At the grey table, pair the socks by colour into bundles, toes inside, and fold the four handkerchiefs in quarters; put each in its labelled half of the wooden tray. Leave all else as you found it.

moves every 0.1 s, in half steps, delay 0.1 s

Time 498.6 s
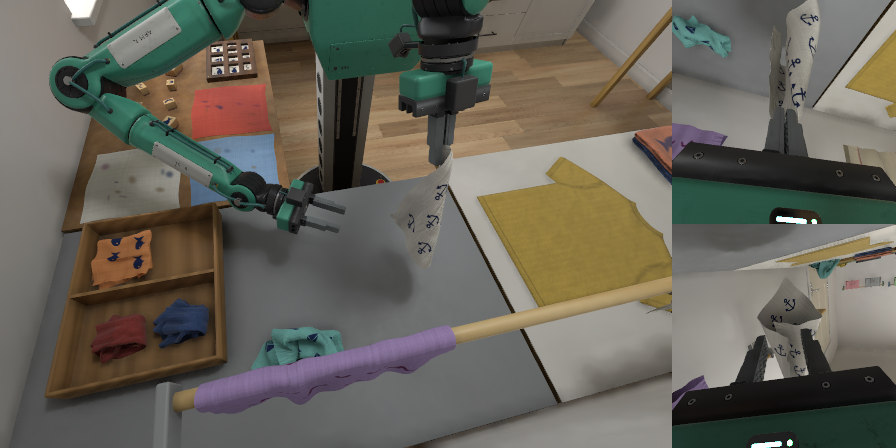C558 R510645341596509474526500597039e380603393 L544588331515592463593500537002e572484420

R497492493500492500500 L502500504513478506500e534518461
R497494493500492500500 L503500502511478505500e534520461
R498494492500492500500 L502498501511478505500e533520462
R500494493500494500500 L501498503512478508500e533520462
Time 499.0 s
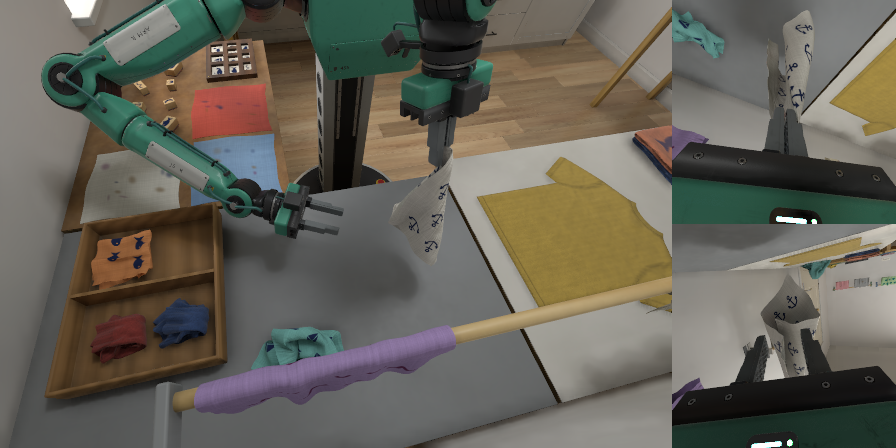C558 R509644339598509480520500598039e380600390 L544588331515595474586500552002e580487412

R499494494500494500500 L501500503512480508500e536522462
R499494494500492500500 L502500504512480508500e537526464
R498492492500492500500 L502500504512478508500e537526464
R498492492499492502500 L503498502509478508500e535526466
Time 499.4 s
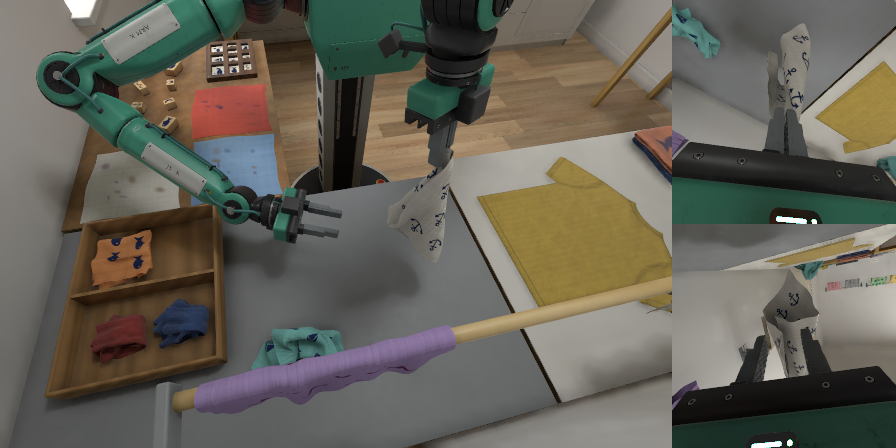C558 R509643337599509486514499599039e381598387 L544588331513598485576500565002e588491405

R499494494499492502500 L501498503509480508500e537528467
R499494494500492500500 L502498504510480510500e535530471
R498494492500494500500 L503500502509478511500
R500494493500492500500 L501500503508478510500
